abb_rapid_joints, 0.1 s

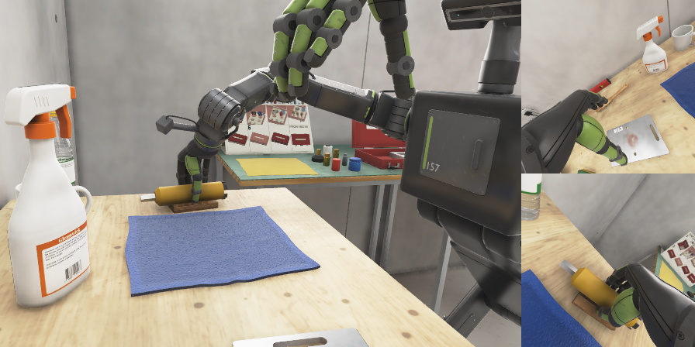R joints 107 28 -114 78 -102 100 -55, 572 -263 29, 0 0 -100, 18 -98 0, 34, tips 17 21 124, 22 71 125, 5 70 125, -13 70 121, -27 67 109. L joints 113 43 -69 78 78 -98 32, 553 271 291, 0 0 -100, -100 0 0, 96, tips 15 12 123, 21 -106 124, 4 -106 125, -13 -107 122, -28 -104 102. Torso joints 342. Base. Camera 739 543 296, -37 -89 -26, -93 37 5
T_ROB_R: MoveAbsJ [107.4,28.0,-114.2,78.1,-101.8,100.0,-55.2], vmax, fine, tool0;
T_ROB_R: g_MoveTo 34.1;
T_ROB_R: Set_thumb [16.5,21.3,124.4];
T_ROB_R: Set_index [21.8,70.8,125.2];
T_ROB_R: Set_middle [4.6,70.1,124.9];
T_ROB_R: Set_ring [-12.6,69.8,121.3];
T_ROB_R: Set_little [-27.1,66.8,109.0];
T_ROB_L: MoveAbsJ [113.0,43.0,-69.4,77.6,77.6,-98.3,31.8], vmax, fine, tool0;
T_ROB_L: g_MoveTo 96.0;
T_ROB_L: Set_thumb [15.1,12.0,123.1];
T_ROB_L: Set_index [21.1,-105.6,124.2];
T_ROB_L: Set_middle [4.0,-106.2,125.3];
T_ROB_L: Set_ring [-12.5,-106.9,121.5];
T_ROB_L: Set_little [-28.1,-104.4,102.2];
Set_torso [342.4];
Set_base [0.0,0.0,0.0];

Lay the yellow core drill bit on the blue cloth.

T_ROB_R: MoveAbsJ [108.0,28.1,-114.0,78.0,-101.6,100.5,-55.6], vmax, fine, tool0;
T_ROB_R: g_MoveTo 19.5;
T_ROB_R: Set_thumb [17.7,62.4,108.3];
T_ROB_R: Set_index [20.6,47.0,117.5];
T_ROB_R: Set_middle [4.9,57.7,120.9];
T_ROB_R: Set_ring [-12.5,64.2,120.5];
T_ROB_R: Set_little [-26.7,66.0,108.9];
T_ROB_L: MoveAbsJ [112.7,42.7,-69.4,77.7,77.5,-98.1,32.2], vmax, fine, tool0;
T_ROB_L: Set_thumb [15.1,9.5,123.6];
T_ROB_L: Set_index [21.1,-103.1,124.7];
T_ROB_L: Set_middle [4.0,-103.2,125.3];
T_ROB_L: Set_ring [-12.5,-103.9,121.5];
T_ROB_L: Set_little [-28.1,-102.4,103.2];
Set_base [0.0,0.1,0.0];
